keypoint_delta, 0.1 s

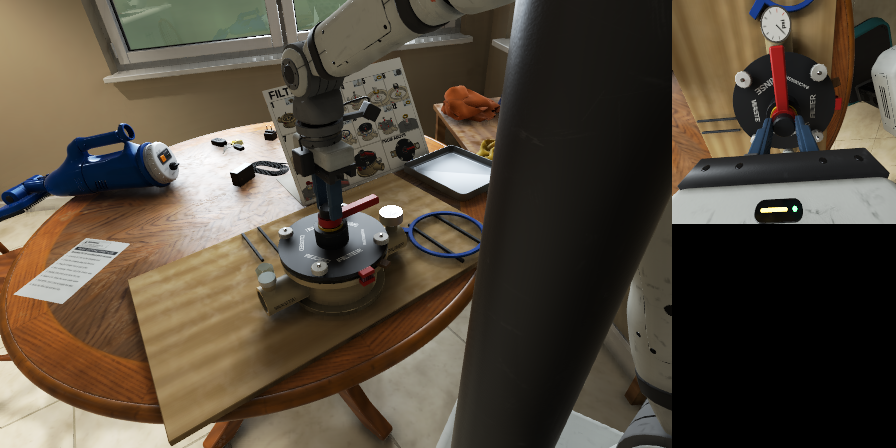R -46 349 551, -1 100 0, 53 0 -85, 31. Base. Camera 529, -6 57 82, 100 10 0

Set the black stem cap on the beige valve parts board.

R501498500505500490493500509
